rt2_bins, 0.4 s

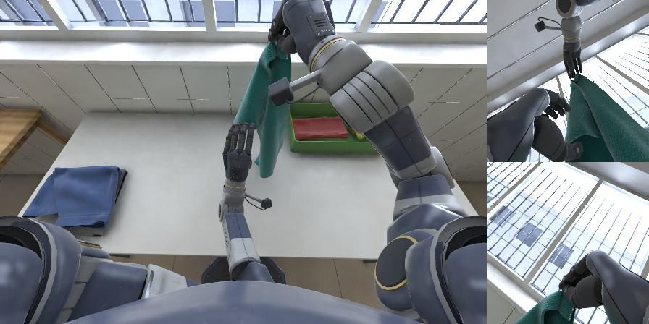R 507 -66 1312, 78 29 -56, 52 19 83, 0, tips 12 46 122, 21 48 125, 2 51 127, -13 47 121, -27 49 109. L 448 -19 1082, 97 -21 13, 12 -3 -99, 57, tips 15 -11 124, 21 -83 125, 4 -83 125, -13 -83 122, -27 -86 110. Base. Head 0 58. Camera 102 -2 1484, 53 0 -85, 0 -100 0

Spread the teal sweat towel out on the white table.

0 128 128 128 128 128 128 255 128 128 128 128 128 128 128 128 128 128 128 128 128 128 128 128 127 129 128 128 129 103 128 128 128 128 128 128 128 128 128 128 128 128 128 128 128 128 128 128 128 128
